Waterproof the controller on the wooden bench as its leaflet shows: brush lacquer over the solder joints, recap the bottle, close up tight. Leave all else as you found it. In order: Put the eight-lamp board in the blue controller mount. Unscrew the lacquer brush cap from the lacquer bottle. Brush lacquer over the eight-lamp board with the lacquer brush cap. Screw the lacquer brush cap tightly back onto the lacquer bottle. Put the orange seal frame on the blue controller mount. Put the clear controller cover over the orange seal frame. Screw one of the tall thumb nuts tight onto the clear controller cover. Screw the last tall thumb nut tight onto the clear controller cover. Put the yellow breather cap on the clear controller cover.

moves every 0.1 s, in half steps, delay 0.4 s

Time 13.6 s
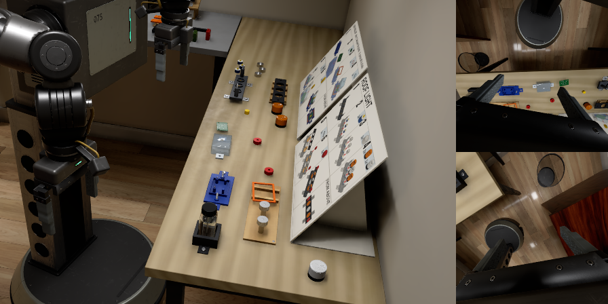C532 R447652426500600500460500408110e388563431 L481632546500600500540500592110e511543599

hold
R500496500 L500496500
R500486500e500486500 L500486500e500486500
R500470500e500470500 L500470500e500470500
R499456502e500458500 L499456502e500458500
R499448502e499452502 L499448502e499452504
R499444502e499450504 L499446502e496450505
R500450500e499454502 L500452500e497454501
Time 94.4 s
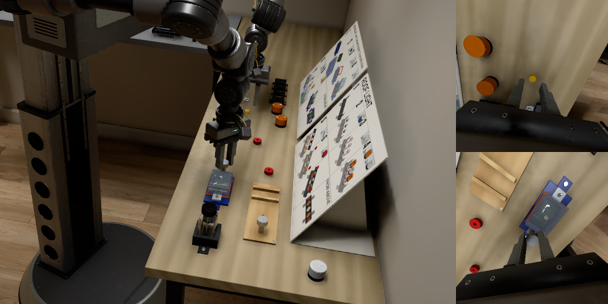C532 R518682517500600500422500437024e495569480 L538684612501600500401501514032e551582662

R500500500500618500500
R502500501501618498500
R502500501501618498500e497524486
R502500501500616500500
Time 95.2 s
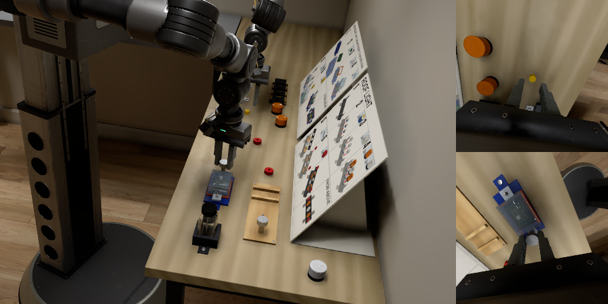C532 R518682517500600500416500554024e492577474 L538684612501600500401501514032e551582662

R503500499500618500500
R503500499500616500500
R503500499498616499500e498510499
R503500499498616499500e501500503
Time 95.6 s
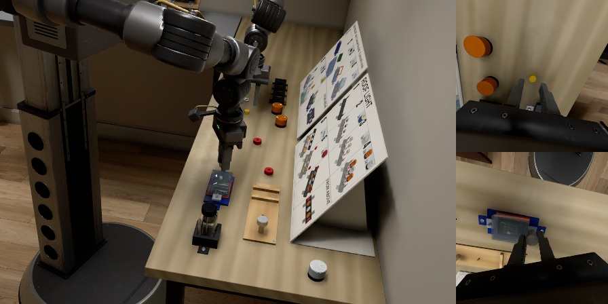C532 R518682517500600500483500599024e491583472 L538684612501600500401501514032e551582662

R503500499500618500500e503494503
R503500499500618500500e499498497
R503500499500614500500e500504500
R501500498500616500500e500500500
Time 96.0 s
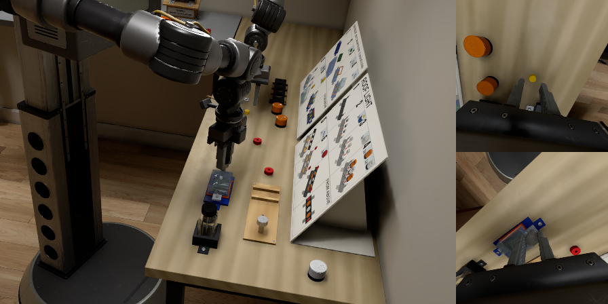C532 R518682517500600500553500585024e490588470 L538684612501600500401501514032e551582662

R501500498498616499500e501498503
R501500498498616499500e500494500
R501500498500616500500
R501500498500616500500e500498500
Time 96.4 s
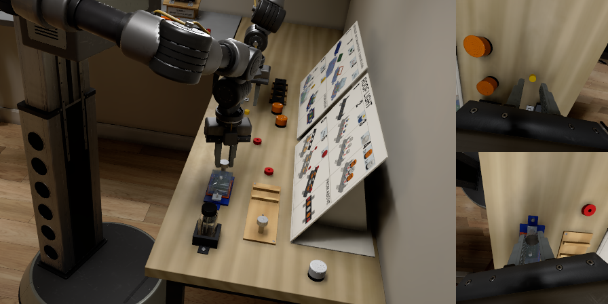C532 R518682518500600501600500507024e490588470 L538684612501600500401501514032e551582662

R501500498500614500500e500500500
R501500498500616500500e503496503
R501500498500610500506e499498497
R501500498500574500500
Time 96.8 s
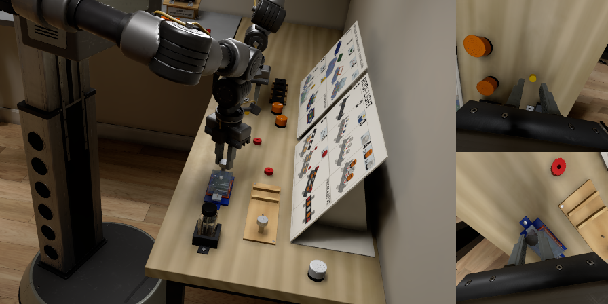C532 R518682517500600500579500438024e490589470 L538684612501600500401501514032e551582662

hold
R500500500500466500500
R497500501500414500500
R499500502500388500500e506470507
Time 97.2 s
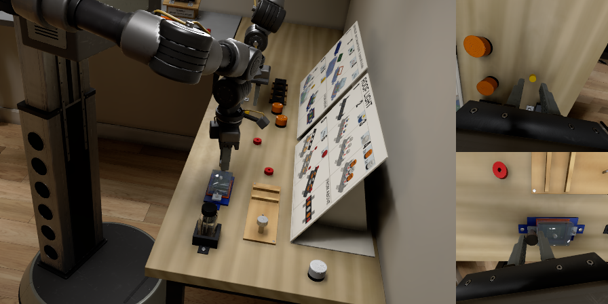C532 R518682517500600500502500400024e490588470 L538684612501600500401501514032e551582662

R500500500500384500500
R500500500500384500500
R498500499500382500500e510468514
R500498500500384500500
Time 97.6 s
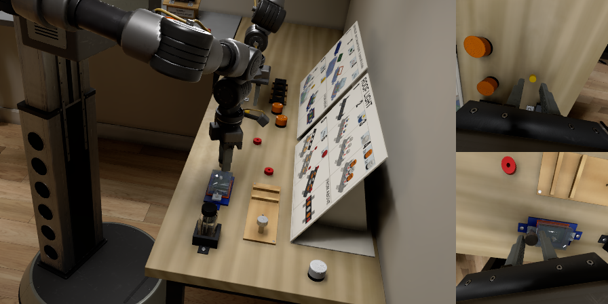C532 R518682517500600500533500406030e490587471 L538684612501600500401501514032e551582662

R500498500500384500500
R499500502500386500500
R500500500500384500500e508468518
R500500500500384500500
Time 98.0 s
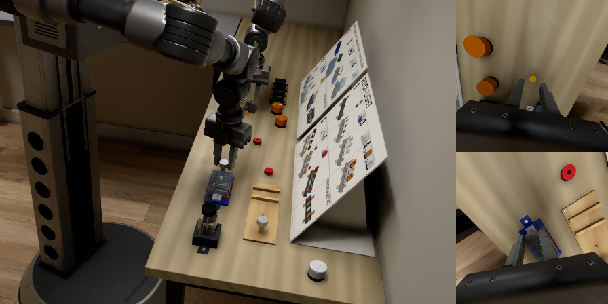C532 R518682517500600500592500462030e492581473 L538684612501600500401501514032e551582662

R500500500500384500500
R498500499500386500500e501490503
R500498500500386500500e500498496
R500500500500386500500
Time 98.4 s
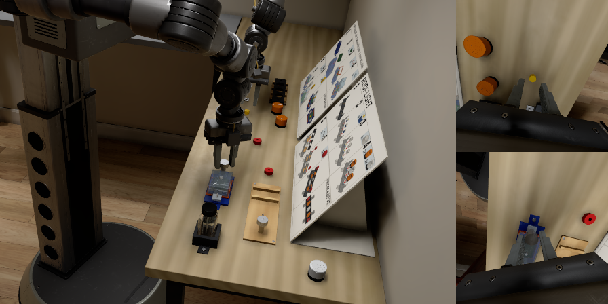C532 R519682517500600500591500542030e493575476 L538684612501600500401501514032e551582662

R501500498500382500500e500498500
R500500500500382500500e500500500
R499500502502384501500e498504493
R500498500500384500500e500500500
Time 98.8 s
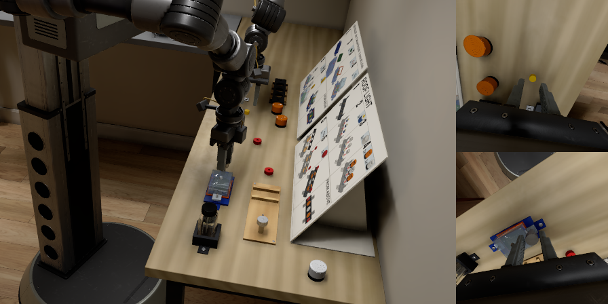C532 R518682517500600500530500595030e494572478 L538684612501600500401501514032e551582662

R498500499500386500500e499506497
R499500497500384500500
R501500498500382500500e500498500
R500500500500384500500e500500496
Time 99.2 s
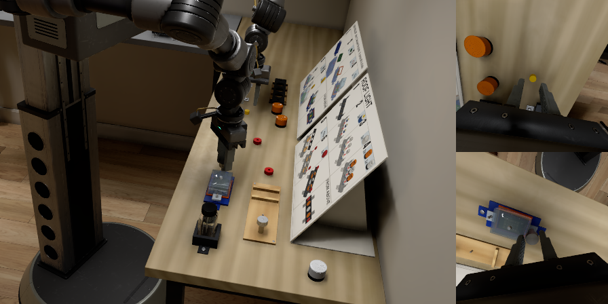C532 R518682517500600500449500586030e494571478 L538684612501600500401501514032e551582662

R499500502500386500500e500504500
R500500500500382500500e500500496
R500500500500390500492
R500500500500424500500
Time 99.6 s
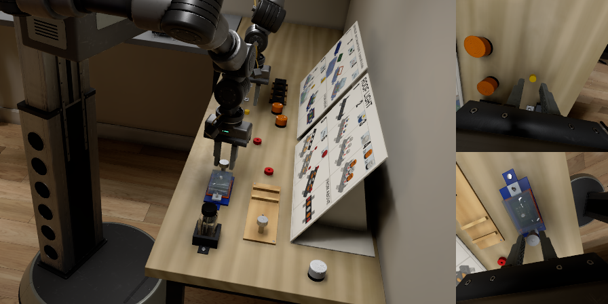C532 R518682517500600500402500520030e494571478 L538684612501600500401501514032e551582662

R500500500500462500500
hold
hold
hold
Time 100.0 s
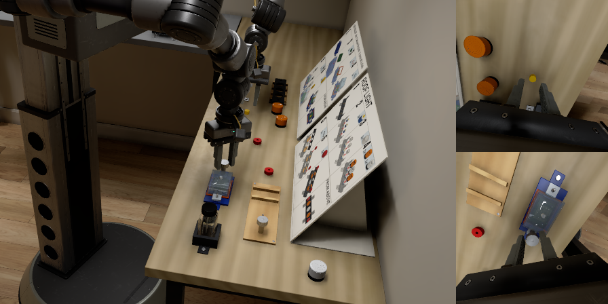C532 R518682517500600500416500445024e494571478 L538684612501600500401501514032e551582662

hold
hold
R499500502500546500500
R499500502500592500500
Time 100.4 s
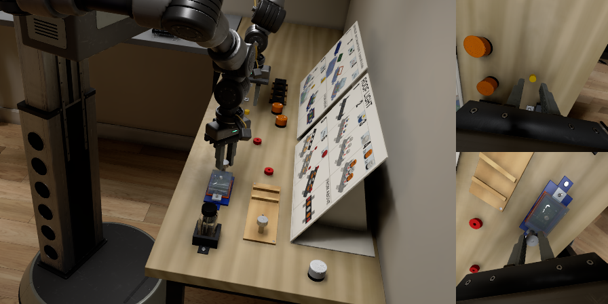C532 R519682517500600500422500437024e494570479 L538684612501600500401501514032e551582662

R499500502500614500500
R500500500502618501500
R502500501500618500500
R502500501500618500500
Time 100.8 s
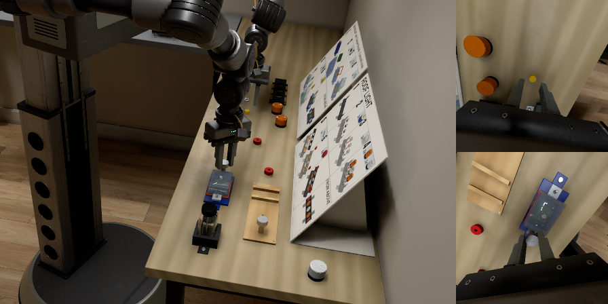C532 R518682517500600500411500455024e494571479 L538684612501600500401501514032e551582662

R502500501501616498500
R502500501501618498500
R502500501500618500500
R504500501500616500500
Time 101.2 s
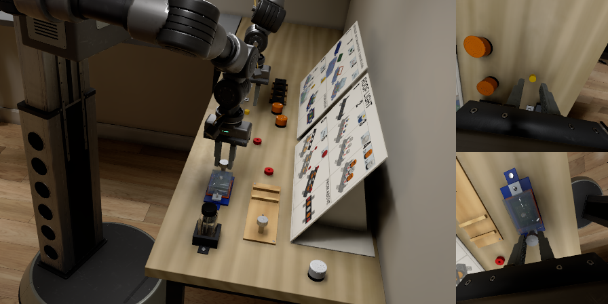C532 R518682517499600499406500535024e493577475 L538684612501600500401501514032e551582662

R504500500500618500500
R504500500501618498500
R504500500499616497500e497506497
R504500500498618499500e500494500
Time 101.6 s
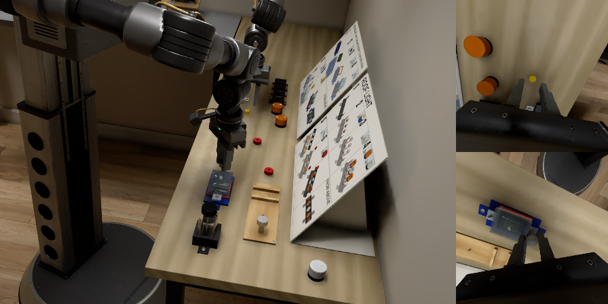C532 R518682517499600500463500593024e491584472 L538684612501600500401501514032e551582662

R503500497500620500500e502490501
R503500497500616500500
R503500497498616499500e500500500
R503500497498616499500e500498500
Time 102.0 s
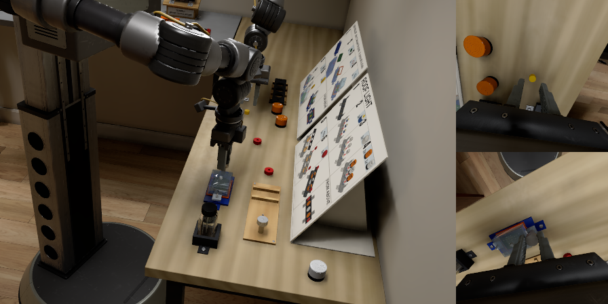C532 R518682517500600500534500594024e490589470 L538684612501600500401501514032e551582662

R501500496498618499500e503492503
R501500496500616500500e499496497
R501500496500616500500e500504500
R501500496500616500500e500500500
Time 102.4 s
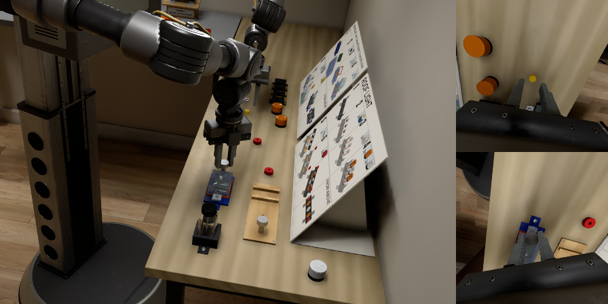C532 R518682518500600500596500528024e490588470 L538684612501600500401501514032e551582662

R501500496500618500500e500502500
R499500497500616500500e503496503
R499500497500616500500
R499500497499610502506
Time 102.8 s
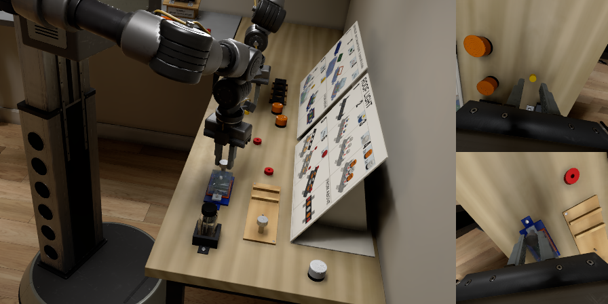C532 R518682518500600500585500447024e490588470 L538684612501600500401501514032e551582662

R499500497499574502500
R499500497500530500500
R498500499500468500500e505486504
R499500502500414500500
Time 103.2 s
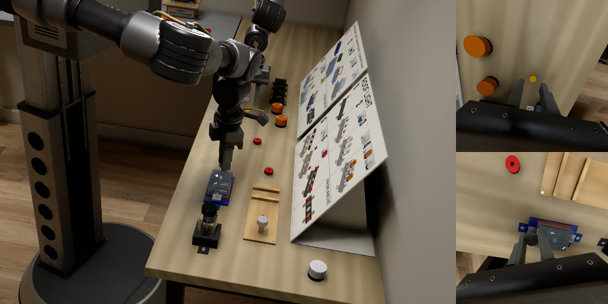C532 R519682517500600500518500402024e490588470 L538684612501600500401501514032e551582662

R502498501500386500500
R500500500500382500500
R498500499500384500500e507470509
R498500499500386500500
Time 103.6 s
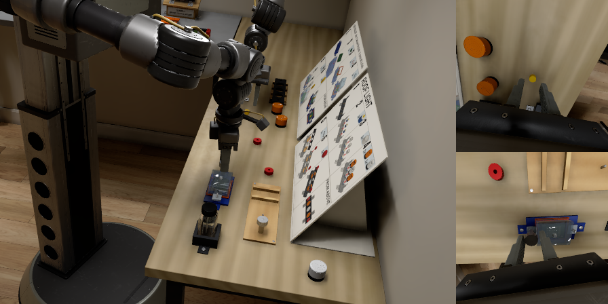C532 R518682517500600500513500401030e489590470 L538684612501600500401501514032e551582662

R500498500500384500500
R499500502500384500500e508470514
R500498500500384500500
R500498500500384500500
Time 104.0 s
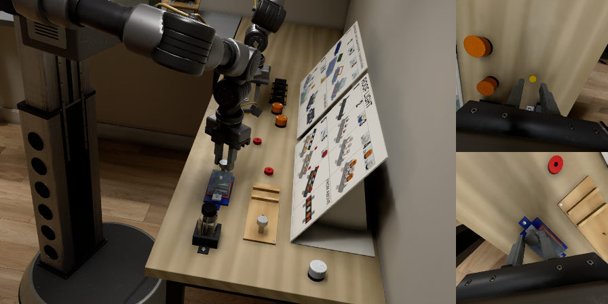C532 R518682517500600500582500443030e491585472 L538684612501600500401501514032e551582662

R500500500500386500500
R501500498500386500500e507470515
R498500499500384500500
R500498500500384500500e504482512
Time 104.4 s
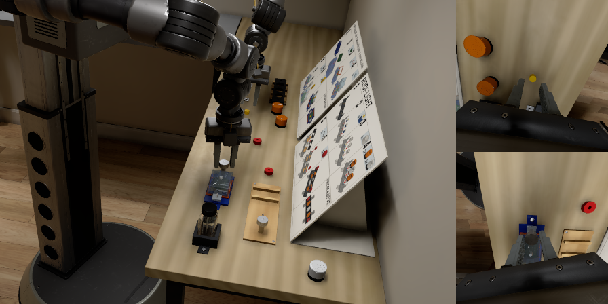C532 R518682517500600500597500523030e492578474 L538684612501600500401501514032e551582662

R500498500500384500500e501490503
R501500498500386500500e500500500
R498500499500384500500e500498500
R500500500500384500500e500498500
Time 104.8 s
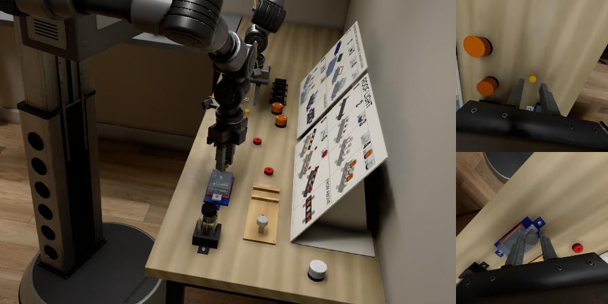C532 R518682517500600500549500587030e494573478 L538684612501600500401501514032e551582662

R500500500500382500500e499504497
R499500502500384500500
R498500499500384500500e499506497
R500500500500382500500
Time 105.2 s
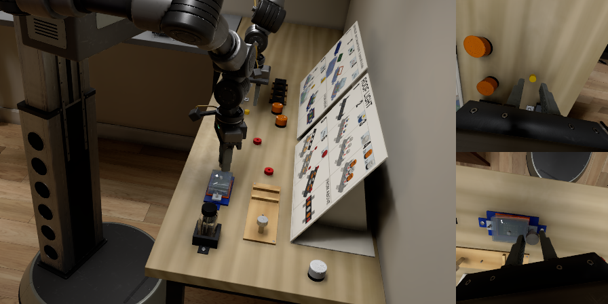C532 R518682517500600500469500595030e494572478 L538684612501600500401501514032e551582662

R500500500502384501500e499504497
R500500500500384500500e500498500
R500500500500384500500e500502500
R500500500500390500492
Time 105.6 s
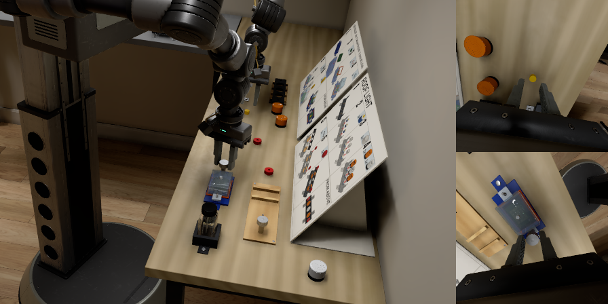C532 R518682517500600500408500540030e494571478 L538684612501600500401501514032e551582662

R500500500500424500500
R498500499500462500500
hold
R500498500
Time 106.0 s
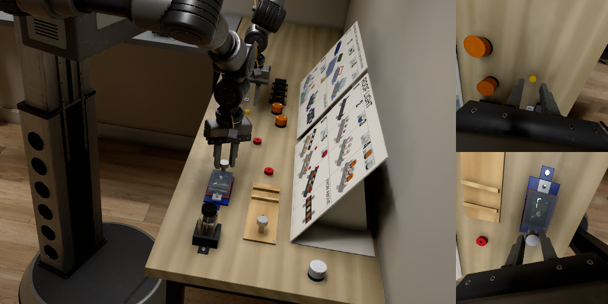C532 R519682517500600500409500460030e494571478 L538684612501600500401501514032e551582662

R500498500500500500500
R500498500500500500497
hold
hold
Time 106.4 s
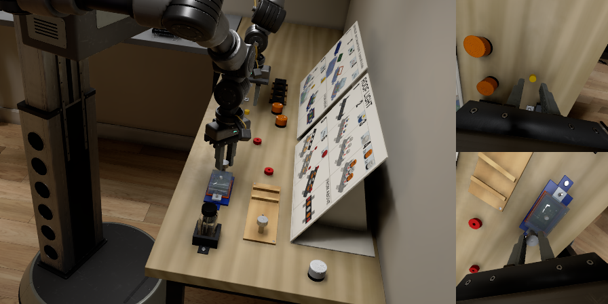C532 R518683517500600500422500437024e494570480 L538684612501600500401501514032e551582662

hold
hold
hold
R500496500
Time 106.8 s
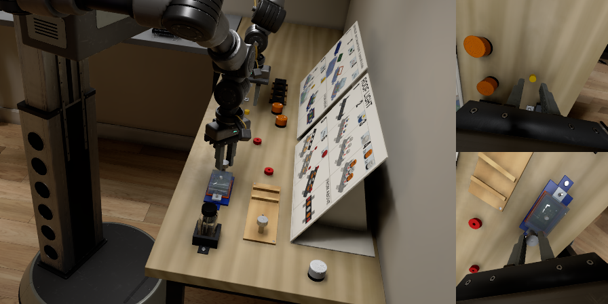C532 R518683517500600500422500437024e494570480 L538684612501600500401501514032e551582662

hold
hold
R500496500500546500500
R500496500500592500500
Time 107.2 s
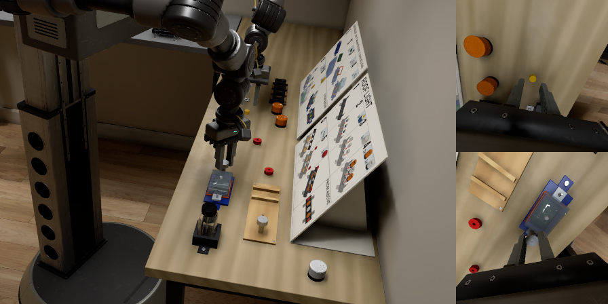C532 R518683517500600500422500437024e494570480 L538684612501600500401501514032e551582662

R500496500500614500500
R502496501500616500500
R502498501500618500500
R502498501500616500500
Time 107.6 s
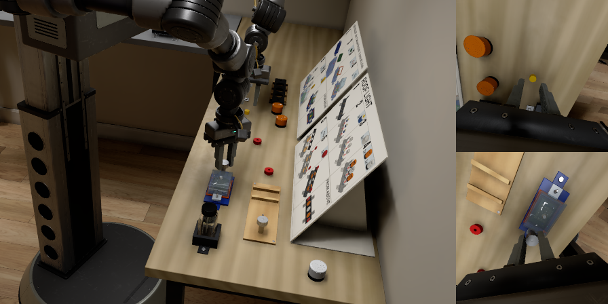C532 R518683517500600500411500455024e494571479 L538684612501600500401501514032e551582662

R502498501501616498500
R504498501501616498500
R504498501500618500500
R504498501500616500500
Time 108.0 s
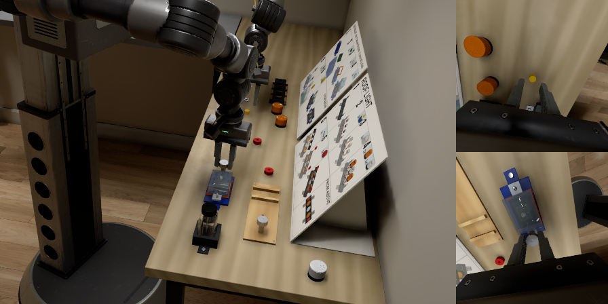C532 R518682517500600500403500526024e493577475 L538684612501600500401501514032e551582662

R504498500498618499500e493522491
R503498499499618497500
R503498499499616497500e496510494
R503498499500616500500e500502500
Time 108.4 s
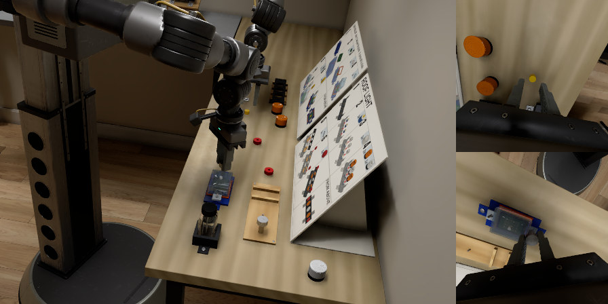C532 R518682517499600500463500593024e491583472 L538684612501600500401501514032e551582662

R503498499500616500500e500502500
R503498499498616499500e500498500
R503498499498616499500e500498500
R503498499498616499500e500494500
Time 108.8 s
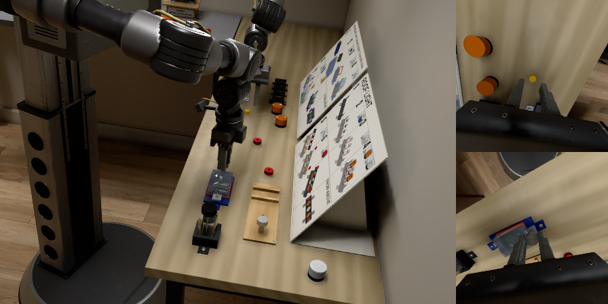C532 R518682517500600500545500590024e490588470 L538684612501600500401501514032e551582662

R503498499500616500500e500502500
R503498499500616500500e503496503
R503498499498616499500e501500503
R501498498498616499500e500494500
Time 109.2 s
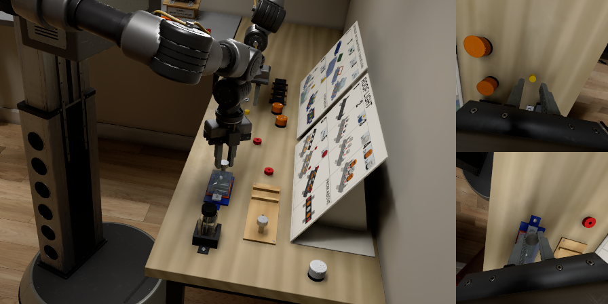C532 R518682517500600500596500527024e490588470 L538684612501600500401501514032e551582662

R501498498500616500500e499498497
R501498498500616500500e502494501
R501498498500616500500e499500497
R501498498500610500506
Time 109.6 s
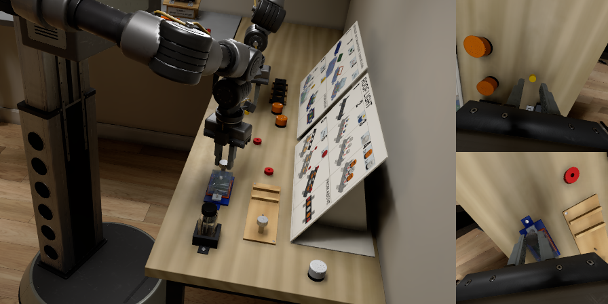C532 R518682517500600500585500447024e490588470 L538684612501600500401501514032e551582662

R501498498500576500500
hold
R497502501500466500500e506486507
R499502502500414500500
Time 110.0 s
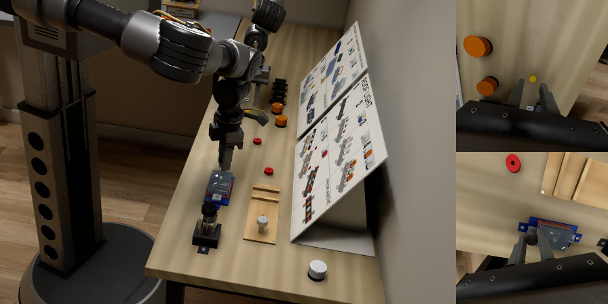C532 R518682517500600500519500402024e490588470 L538684612501600500401501514032e551582662

R499500502500388500500
R500498500500386500500
R498500499500382500500
R500500500500382500500e510468514
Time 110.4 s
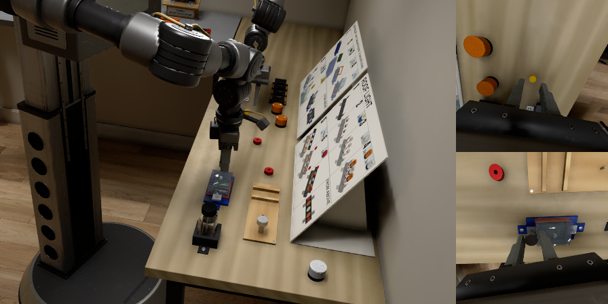C532 R518682517500600500514500401030e490589470 L538684612501600500401501514032e551582662

R500500500500384500500
R500498500500384500500
R498500499500386500500e506472513
R500500500500384500500
